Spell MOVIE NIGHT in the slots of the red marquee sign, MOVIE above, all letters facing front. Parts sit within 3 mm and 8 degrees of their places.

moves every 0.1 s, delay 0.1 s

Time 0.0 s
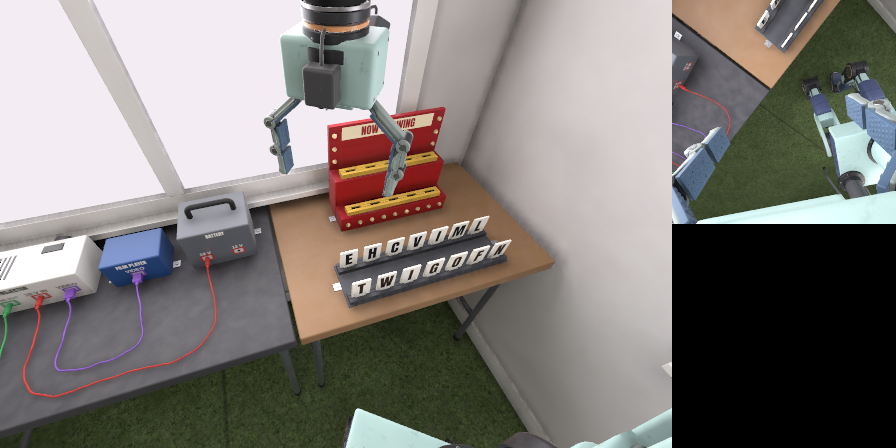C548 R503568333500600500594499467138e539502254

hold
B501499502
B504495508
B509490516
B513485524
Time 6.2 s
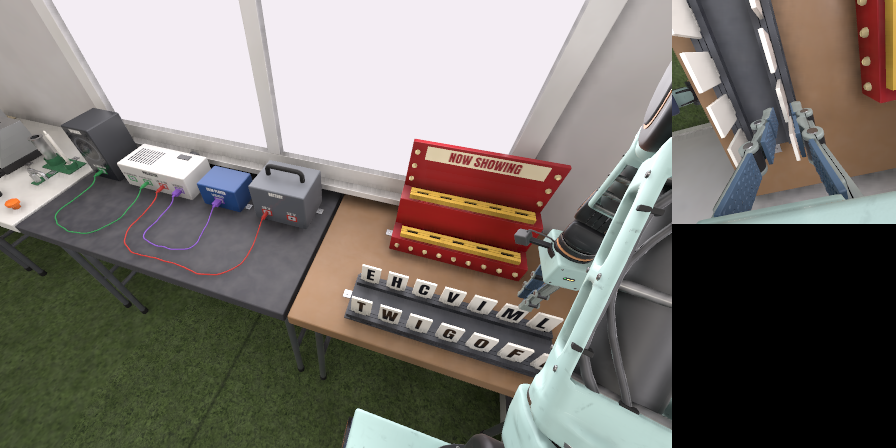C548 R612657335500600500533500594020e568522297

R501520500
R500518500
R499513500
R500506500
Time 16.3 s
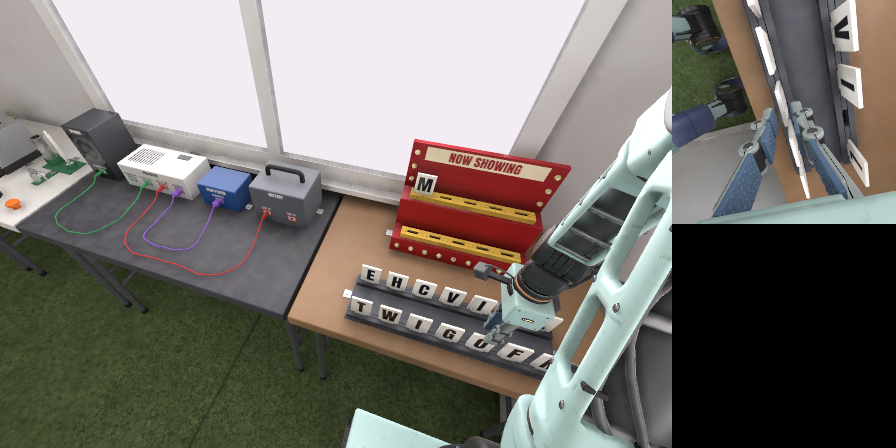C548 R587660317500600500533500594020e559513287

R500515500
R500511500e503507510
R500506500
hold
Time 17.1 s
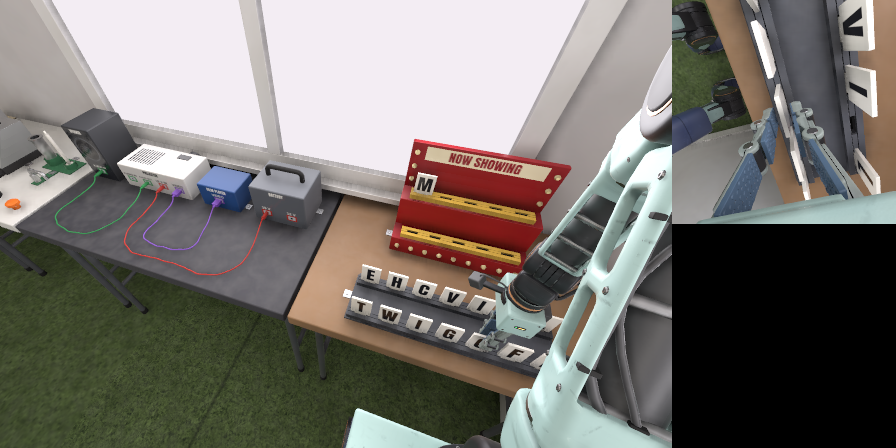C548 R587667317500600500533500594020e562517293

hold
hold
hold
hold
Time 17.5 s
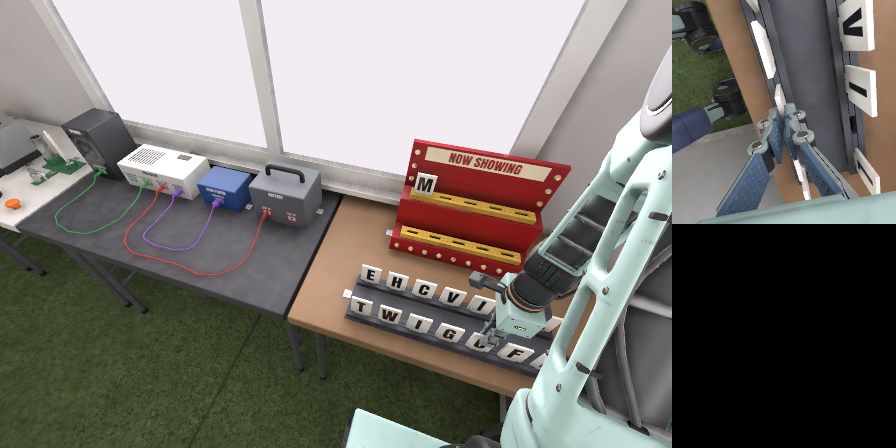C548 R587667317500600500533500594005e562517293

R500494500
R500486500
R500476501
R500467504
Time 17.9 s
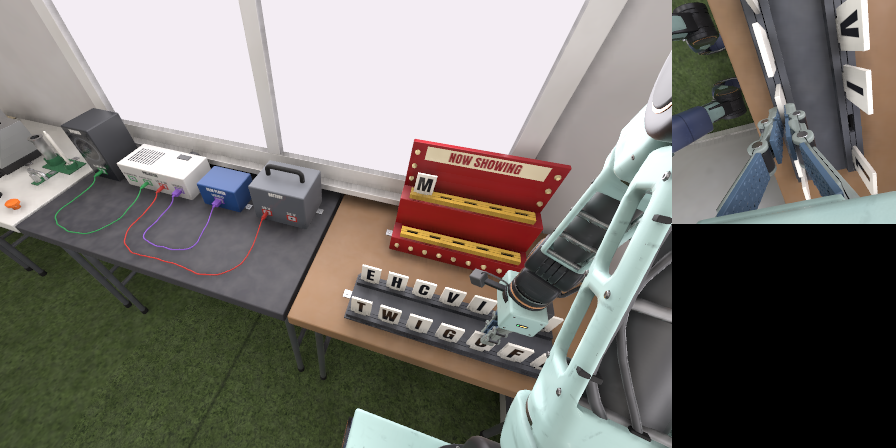C548 R587664317500600500533500594004e561515290

R500460511
R499457520
R498460529
R497466536
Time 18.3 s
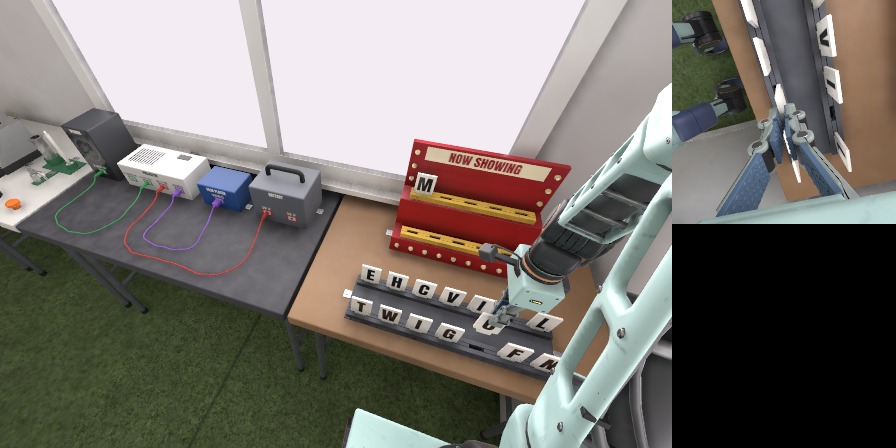C547 R587647322500600500533500594004e553508280

R496471542
R494474545
R494478546
R494480546
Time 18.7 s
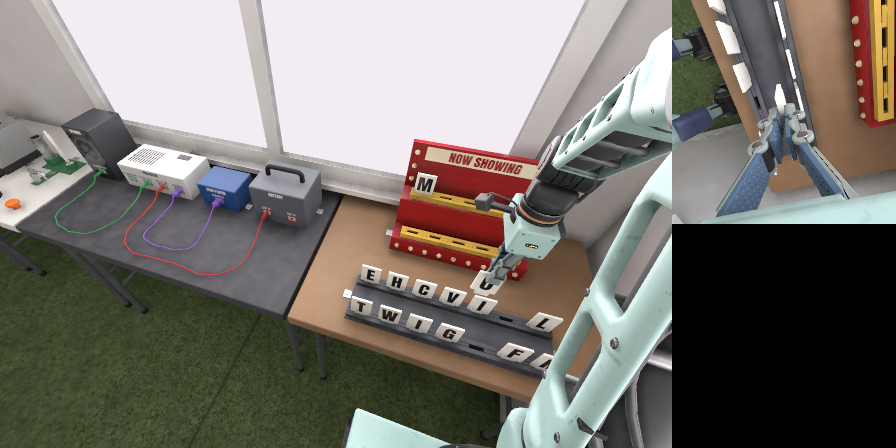C548 R585633339500600499533501594004e550509281

R494482547
R494483548e496513525
R494485549
R494487549
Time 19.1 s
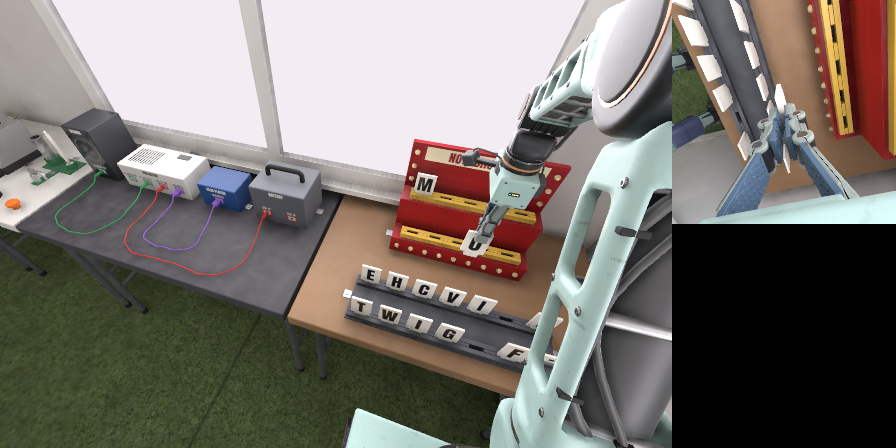C548 R583625360500600499533501594004e549514291

R496489549
R496491550
R497493551
R498496551
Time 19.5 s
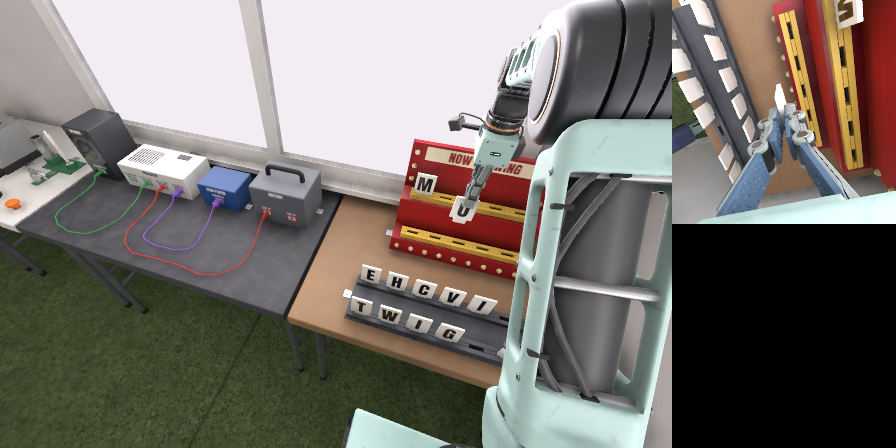C548 R581619382500600499533501594004e550524305

R500500547
R502505541
R504508529
R504509519
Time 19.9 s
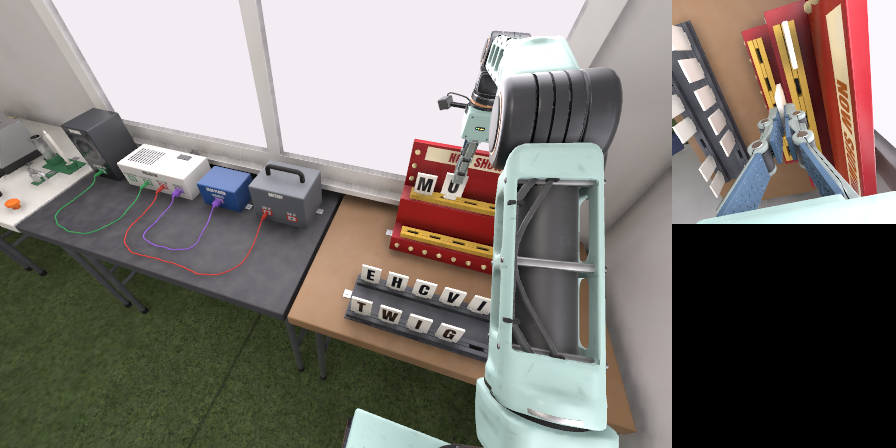C548 R581619402500600499533501594004e554541320

R502506510
R501502503
hold
hold
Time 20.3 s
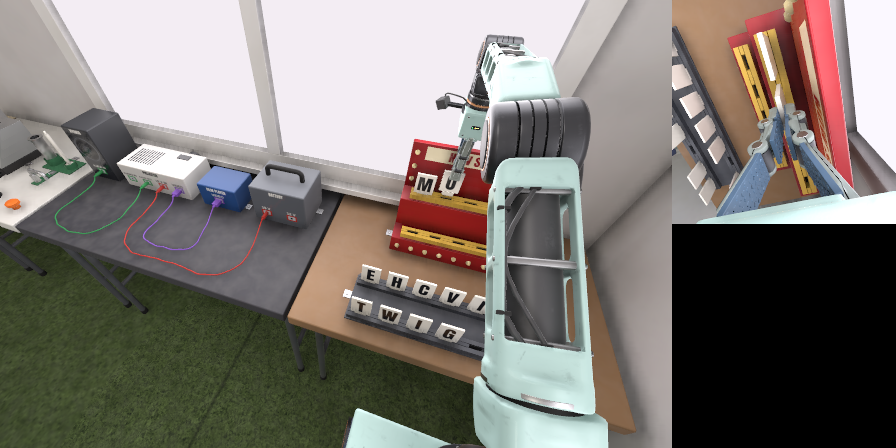C548 R582622407500600499533501594004e556548324

hold
R500502500
R500504500
R500506500
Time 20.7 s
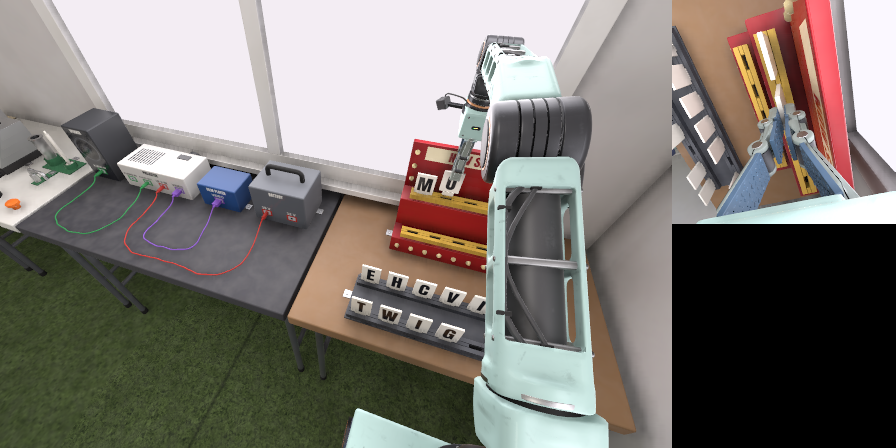C548 R582623407500600500533500594004e556548324

R500506499
R501506499
R501505500
R500505500
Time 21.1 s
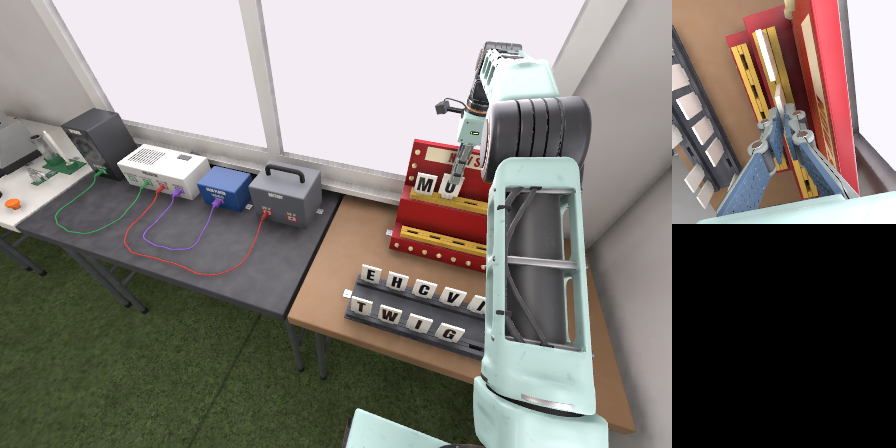C548 R583625407500600500533500594004e556548324

R500505500
R500505500
R500506500
R500505500
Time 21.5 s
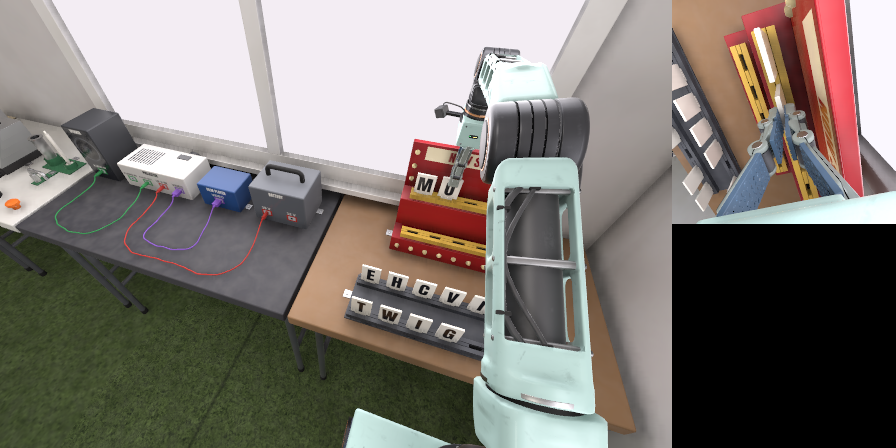C548 R583628407500600500533500594004e556548324

hold
hold
R500502501500500500514
hold
hold
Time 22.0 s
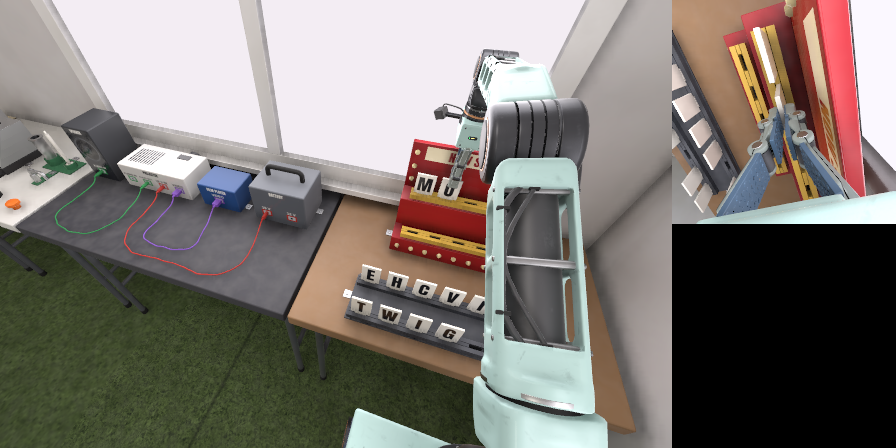C547 R583628407500600500533500594005e556548324

hold
R500497499
R500489500
R500481497
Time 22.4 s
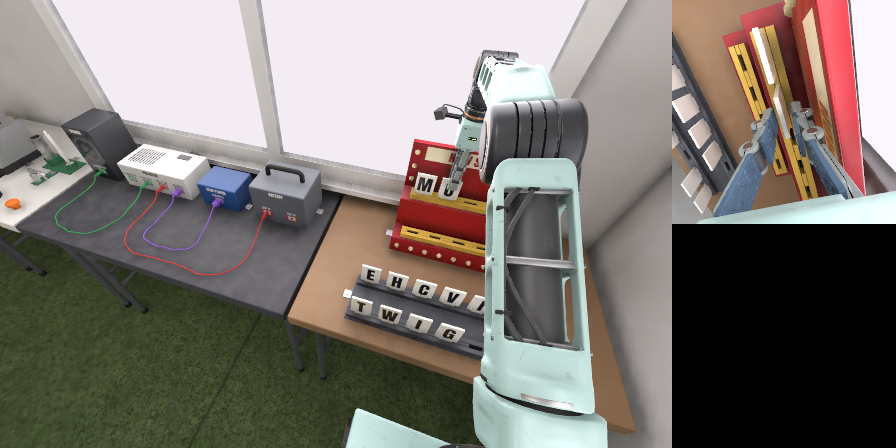C548 R582628407500600500533500594020e556548324

R500474491e495484491
R499478481e491473484
R498495467e489463475
R498512456
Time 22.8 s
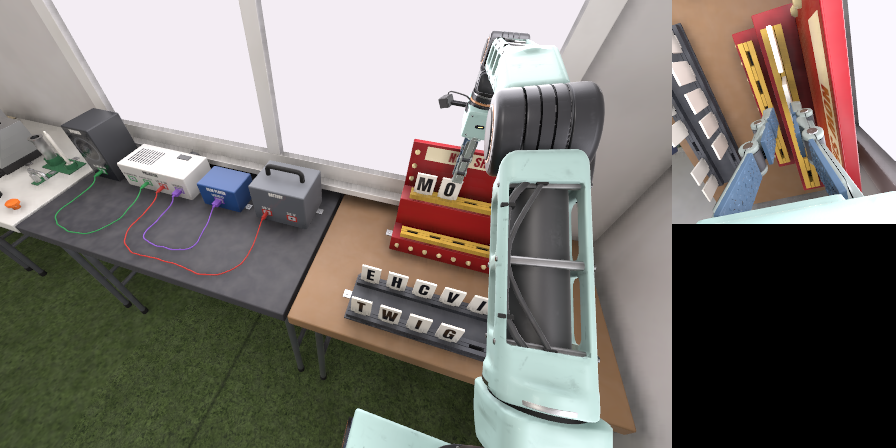C548 R582619403500600500533500594020e554541320

R498520452
R498524452
R497527453
R497529454
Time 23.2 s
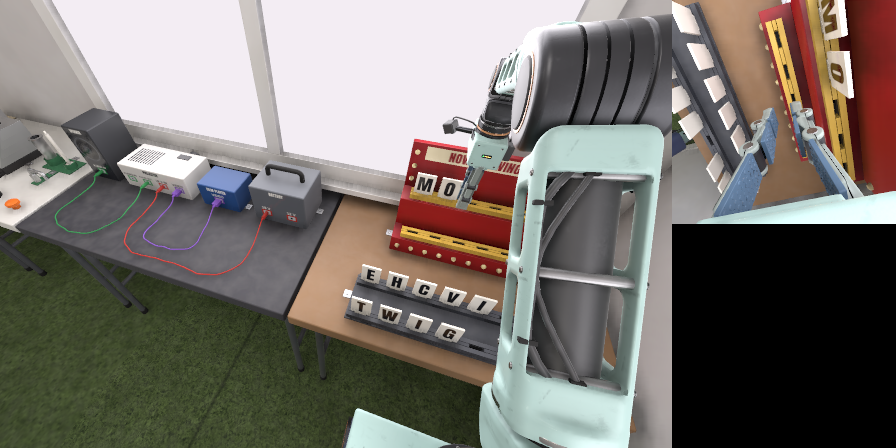C548 R581627383500600501533499594020e550525307

R497530455
R498531457
R498532458
R498533461e499497496
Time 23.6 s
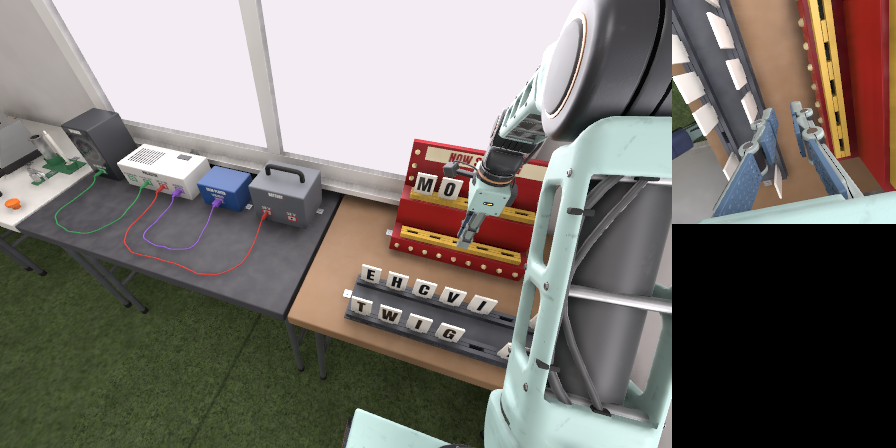C548 R580640363500600501533499594020e550518299

R498533467
R498531474
R499524483
R500516492
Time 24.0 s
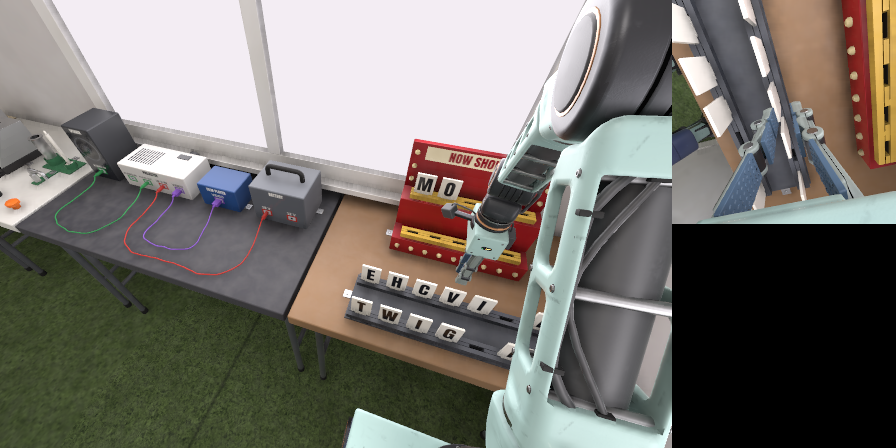C548 R578654349500600500533500594020e551518298

R500508498
hold
hold
R500504499
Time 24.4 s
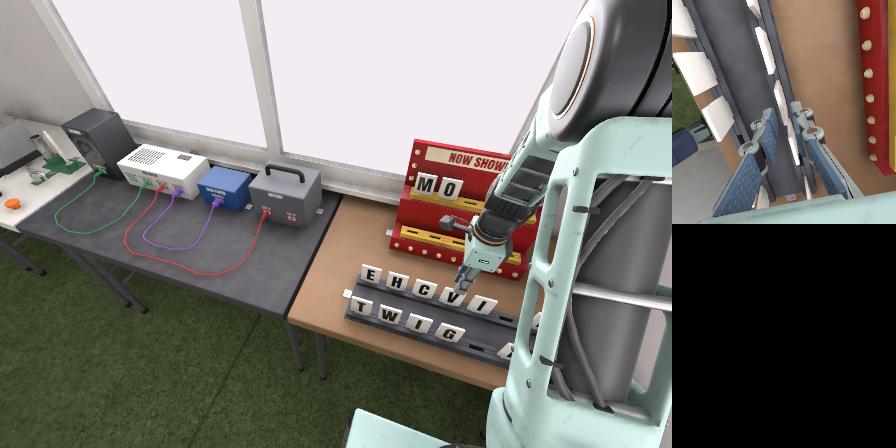C548 R578659347500600500533500594020e552520300

R499509499
R499514499
R500516500
R500514500
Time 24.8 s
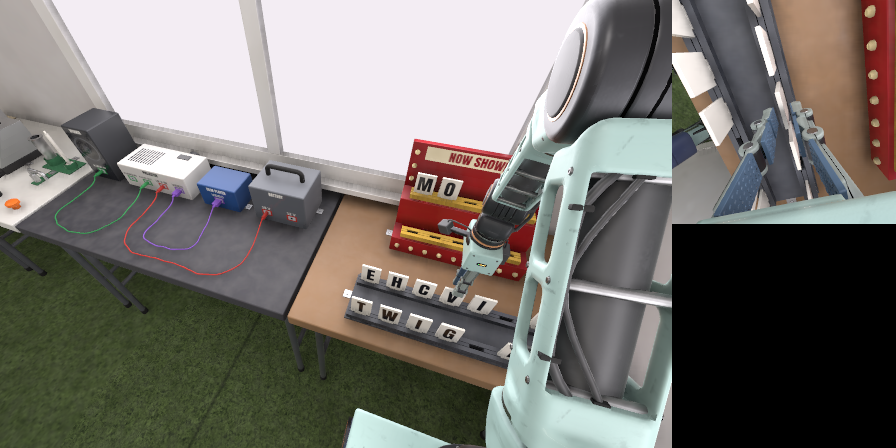C548 R578662346500600500533500594020e553521302

R500510500
R500506499
hold
hold
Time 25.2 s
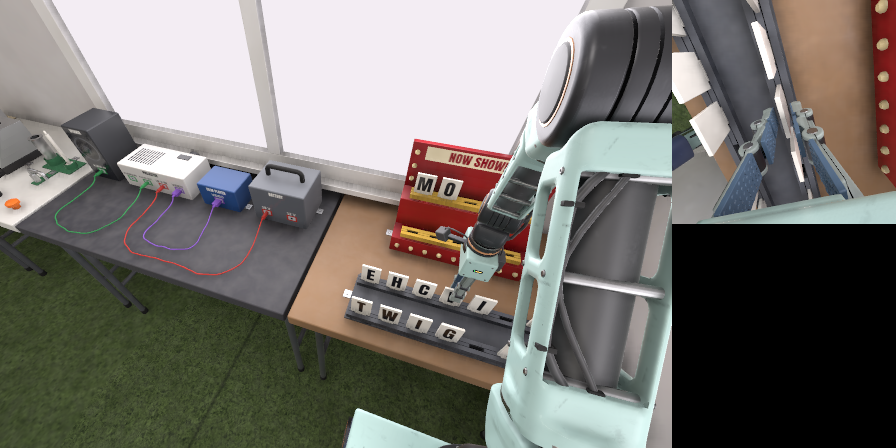C548 R578667346500600500533500594020e554524305

R500499500500500500480
hold
hold
hold
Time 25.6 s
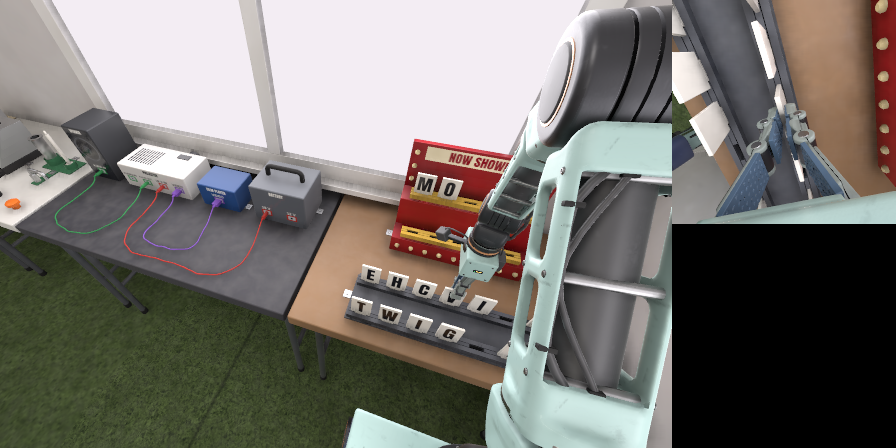C548 R578667346500600500533500594005e554524305

hold
hold
R500499500
R500493500
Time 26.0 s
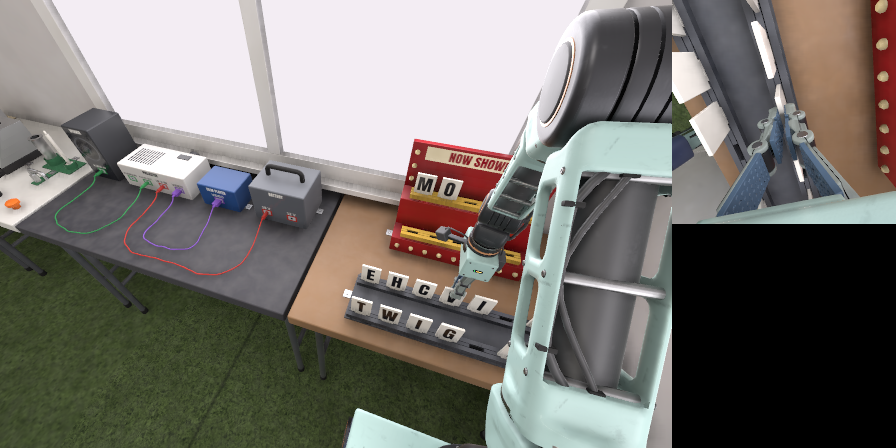C548 R578667346500600500533500594004e554524305

R500484501
R501473505
R503466510
R507462519
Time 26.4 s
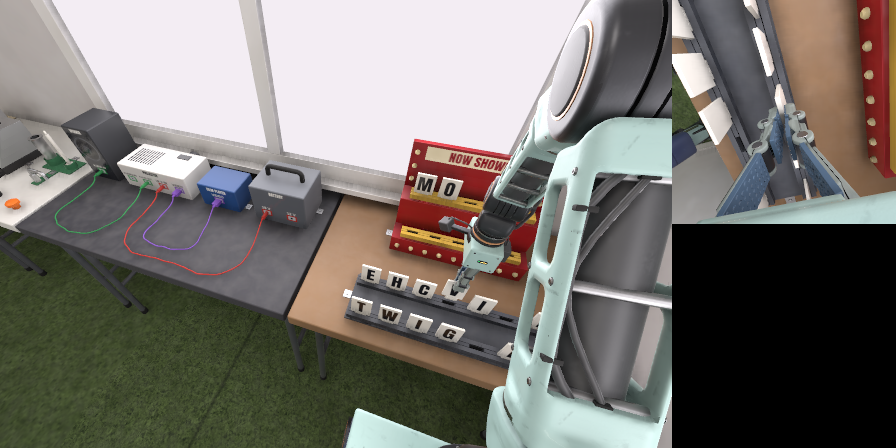C548 R578658348500600500533500594004e552520301

R510461528e495496496
R511463534
R512464536
R513465537
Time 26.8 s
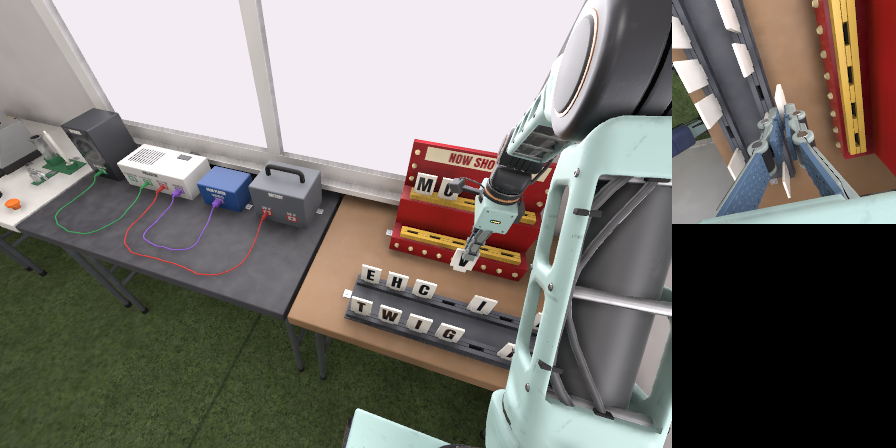C548 R583641360500600499533501594004e551518298

R514466538
R513469539
R513471540
R515474543
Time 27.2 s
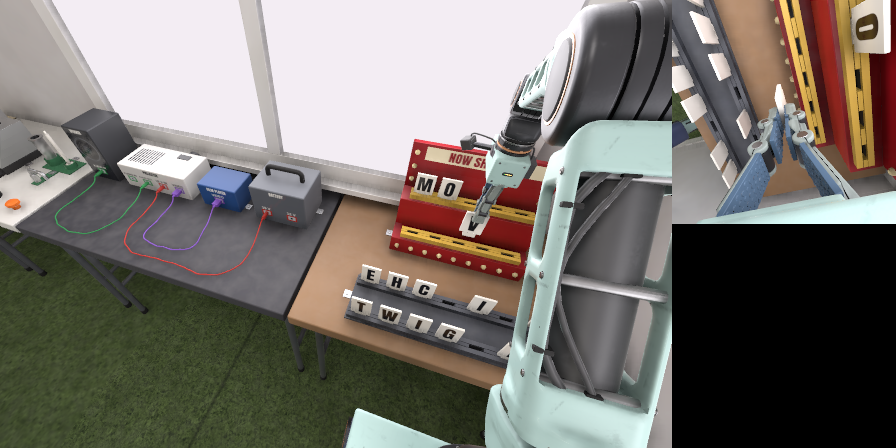C548 R589626377500600499533501594004e553523303

R515480545
R514490543
R512500538
R509507527
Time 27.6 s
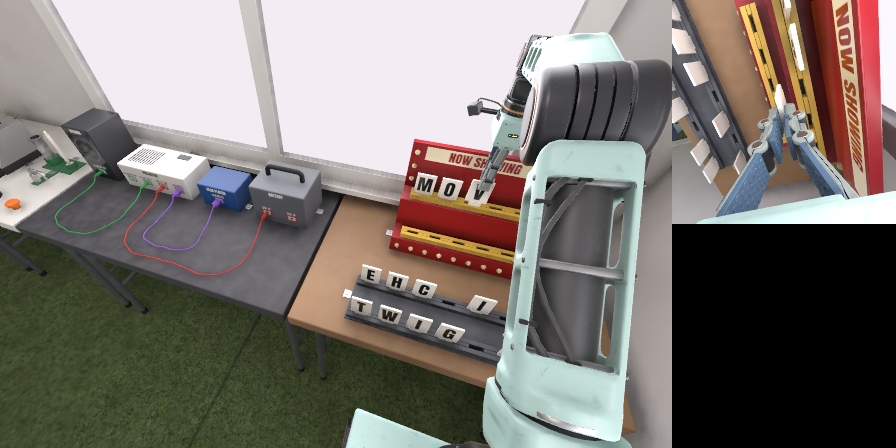C548 R596619395500600499533501594004e559536315

R506510517
R503506508
R501502502
hold
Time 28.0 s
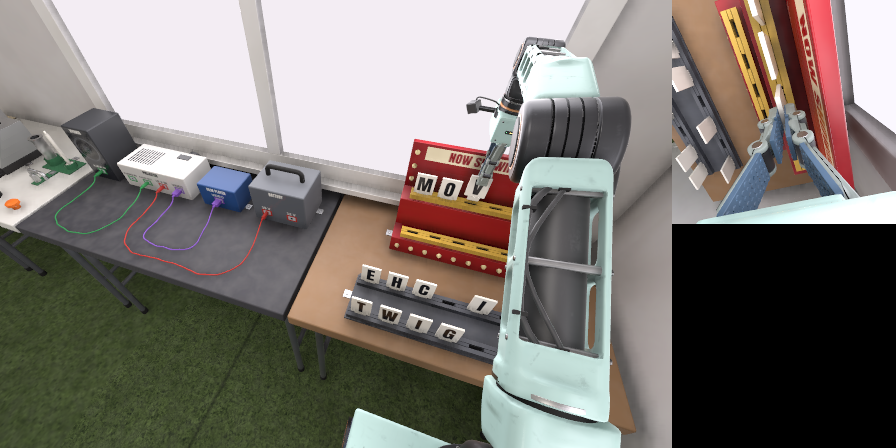C548 R598622401500600500534500594004e563546321

hold
hold
R500502500
R500505500
R500506500
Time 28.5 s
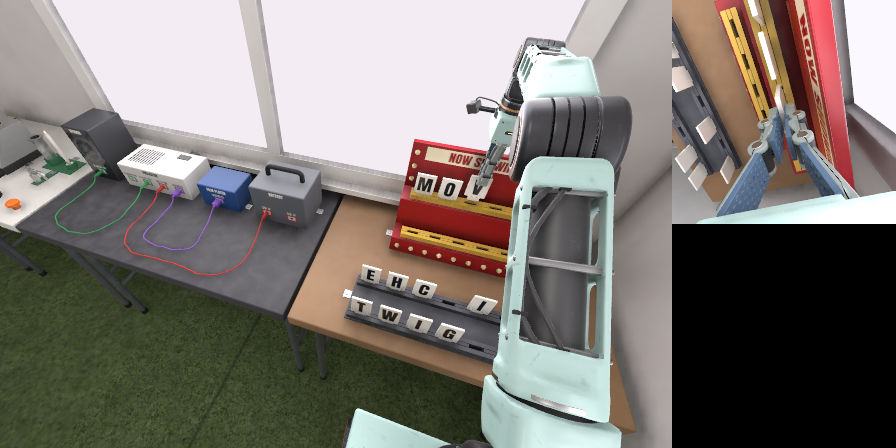C548 R598622401500600500533500594004e563546321

R500506500
R500506500
R500506500
R500505500
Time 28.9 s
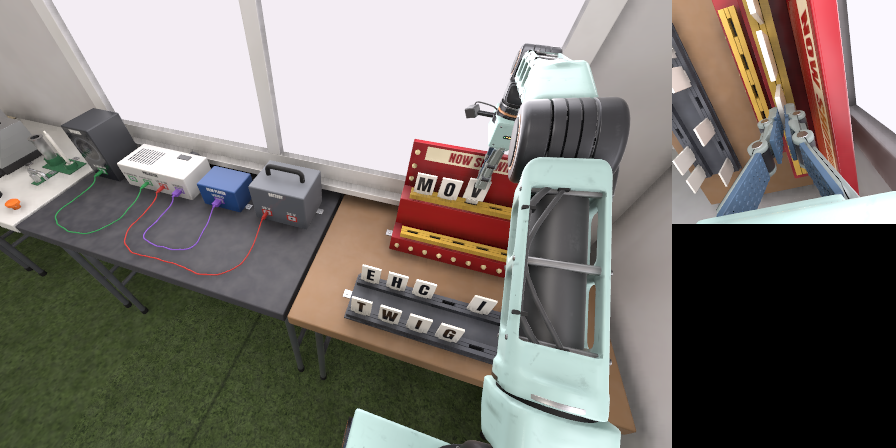C548 R598625402500600500533500594004e563547322

R500505500
R500506500
R500506500e496501501
R500505500
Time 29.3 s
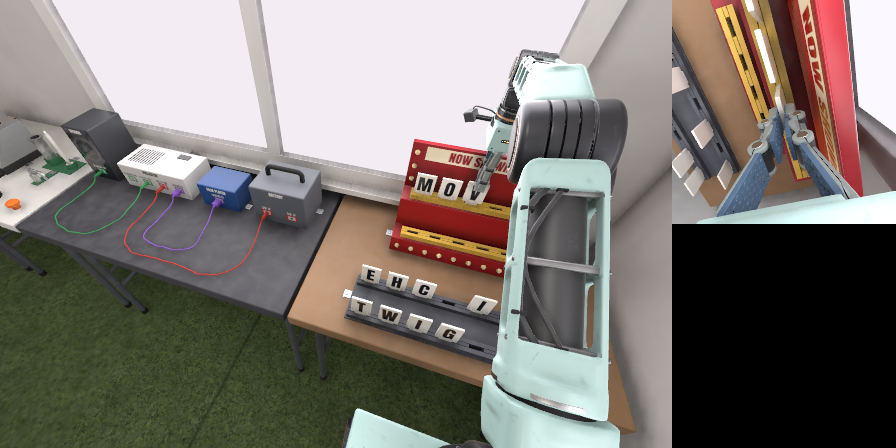C548 R598627402500600500533500594004e563547322

hold
R500502500
hold
hold
R500500500
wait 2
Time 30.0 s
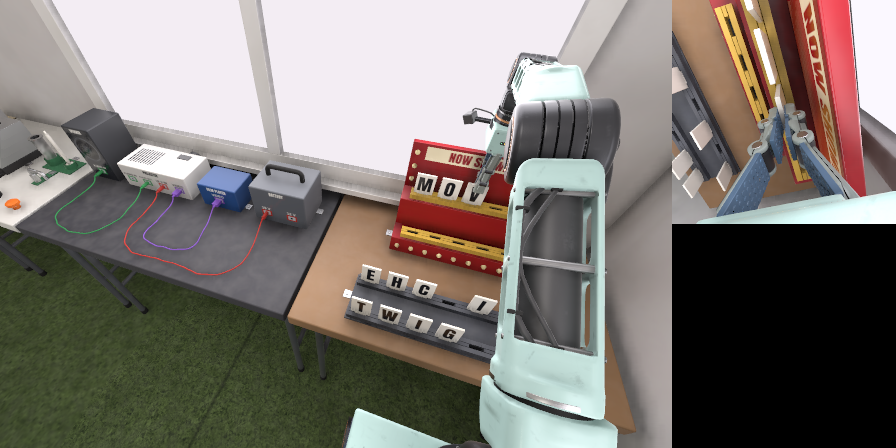C548 R598628401500600500533500594004e562547322

hold
R500500500500500500514
hold
hold
hold
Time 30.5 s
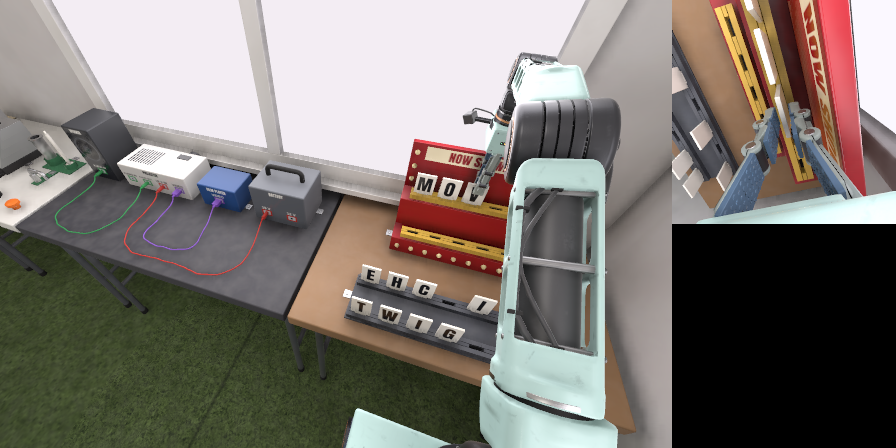C548 R598628401500600500533500594020e562547322

R500497500
R500490500
R500482497
R500476491
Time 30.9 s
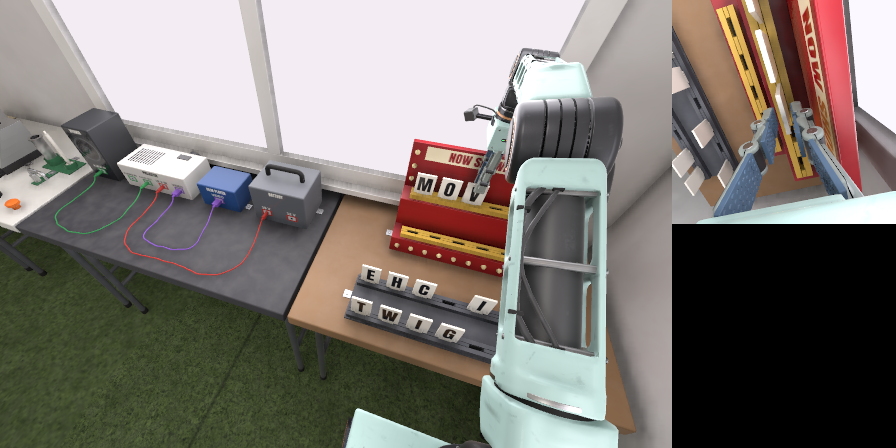C548 R598625401500600500533500594020e562547322

R500479480
R499496465
R498512454
R498521451
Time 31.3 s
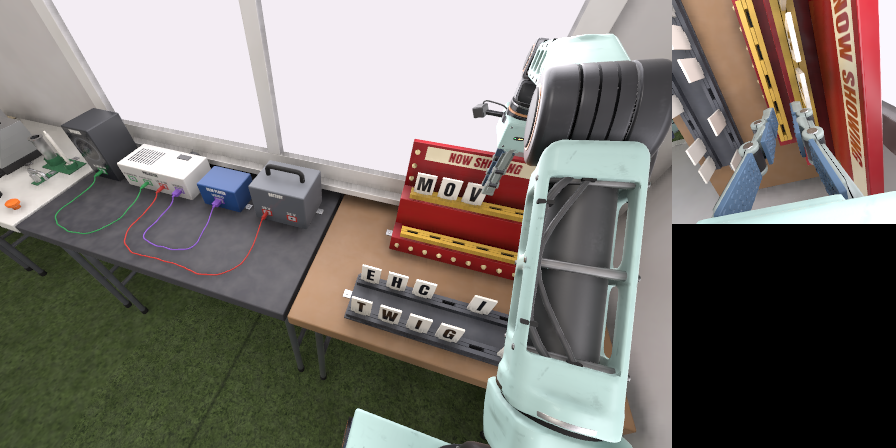C548 R597621390500600500533500594020e560535315

R499524452
R499527453
R499528454e495485483
R499530455
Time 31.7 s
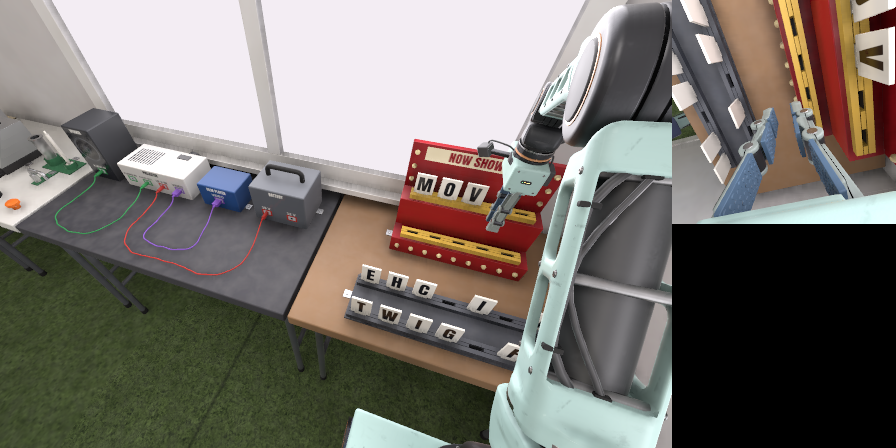C548 R596632369500600501533499594020e557523303

R499531457
R499533458
R498534461
R498532468
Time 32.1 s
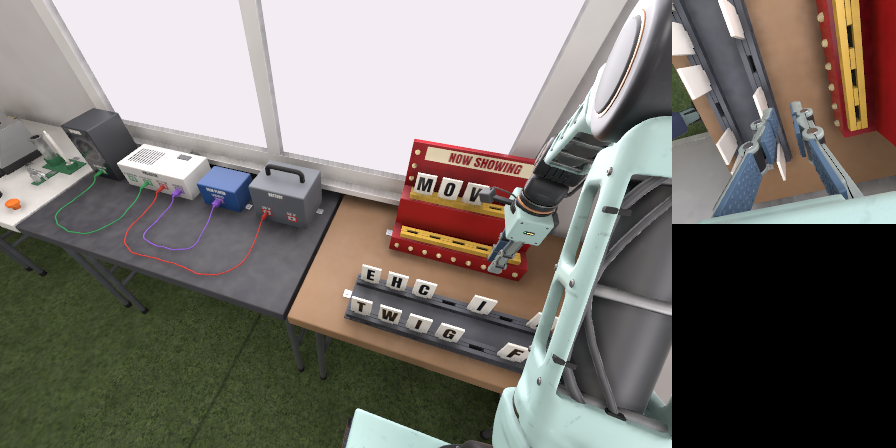C548 R596646350500600500533500594020e557518297

R500529475
R500523485
R500516493
R500508497
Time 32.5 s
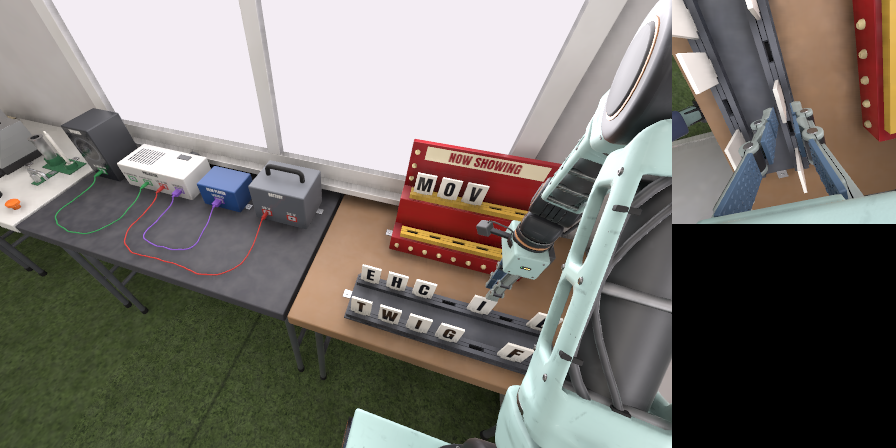C548 R595658341500600500533500594020e560519298

hold
hold
hold
R499504500
R499509499
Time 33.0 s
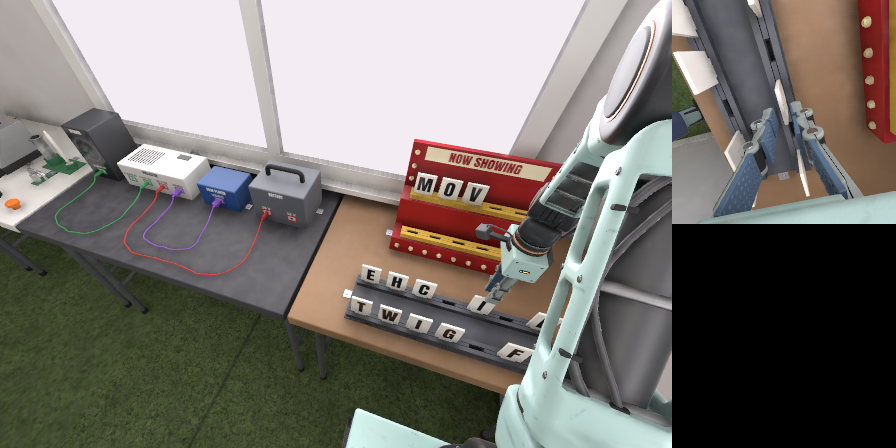C548 R595659341500600500533500594020e561520298

R499514499
R500516500
R500513501
R500509500
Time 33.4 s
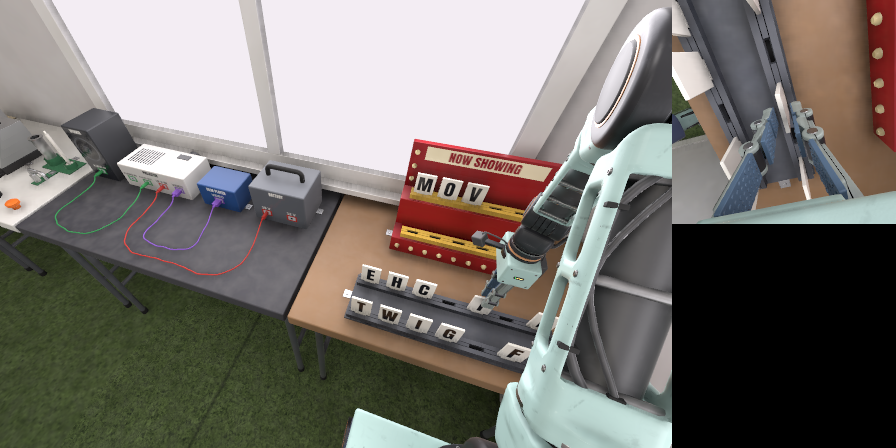C548 R595665340500600500533500594020e563523301

R500505500
hold
hold
R500500500500500500480
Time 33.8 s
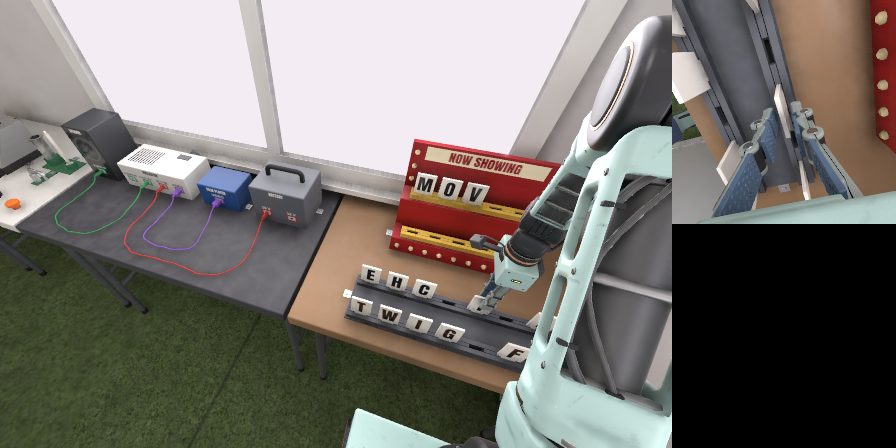C548 R595667340500600500533500594020e564525303

hold
hold
hold
hold
